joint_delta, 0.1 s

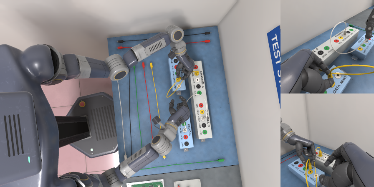R joints 31 20 -51 96 41 -47 17, 533 14 978, 11 67 -74, 95 15 28, 11, tips 16 28 125, 16 66 126, 7 43 74, -10 40 66, -21 39 60. L joints 2 48 21 42 34 -89 -42, 595 127 901, -34 -47 -82, -80 60 -1, 0, tips 14 -36 124, 16 -58 125, 7 -45 63, -10 -43 56, -22 -42 51. Torso joints 644. Base. Camera 349 -27 2012, 2 11 -99, 97 -23 0

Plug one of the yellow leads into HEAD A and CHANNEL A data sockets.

R500500500500500500500501t500500500i500500500m500500500r500500500l500500500 L499495500503501501498501t502485494i503514495m500500500r500500500l501501501 B500500500
